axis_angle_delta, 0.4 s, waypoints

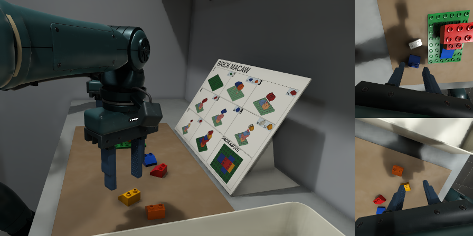R 386 -268 99, 0 -1 -100, -85 -52 0, 44. L 363 160 69, 1 0 -100, -31 -95 -1, 44. Base. Camera 349 -644 327, 30 90 -31, 95 -30 6

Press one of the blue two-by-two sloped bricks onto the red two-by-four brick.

left position: 0.0 0.0 -1.7; rotation: 0.35 0.36 0.86 0.1
base: 0.0 0.0 0.0
